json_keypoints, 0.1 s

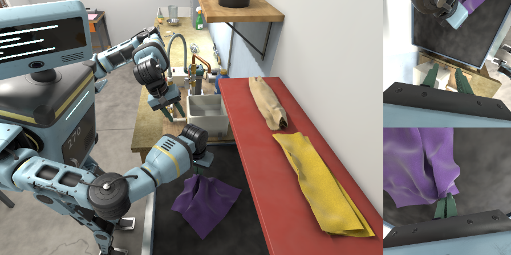R 575 -75 31, 10 2 -100, -93 36 -8, 2. L 475 51 213, 41 6 -91, -90 -14 -42, 40. Base. Camera 590 -599 746, -6 74 -67, 100 9 0
{"right": {"points": [563.8, -77.4, 150.8, 585.8, -78.8, 32.4, 565.1, -70.7, 30.5]}, "left": {"points": [426.0, 43.4, 322.4, 448.3, 47.0, 200.7, 502.6, 55.2, 225.9]}, "base": [0.0, 0.0, 0.000]}

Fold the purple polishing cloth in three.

{"right": {"points": [553.7, -74.9, 150.1, 574.3, -76.1, 31.3, 550.5, -70.1, 29.6]}, "left": {"points": [426.1, 43.4, 322.3, 448.4, 47.0, 200.6, 502.7, 55.2, 225.8]}}
